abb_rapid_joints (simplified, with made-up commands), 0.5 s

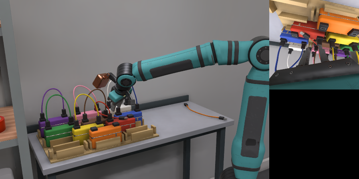R joints -32 -11 115 -33 55 42, 591 211 172, 55 -19 -81, 0 97 -22, 30. Base. Camera -441 1145 645, 67 -69 -27, -72 -69 -3
MoveAbsJ [-31.8,-10.5,115.5,-33.1,55.3,42.3], v10, fine, tool0;
g_MoveTo 29.7;
Set_base [0.0,0.0,0.0];

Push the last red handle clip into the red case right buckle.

MoveAbsJ [-18.8,-2.1,104.5,-2.6,76.9,-14.1], v300, fine, tool0;
Set_base [-0.2,-0.1,0.0];
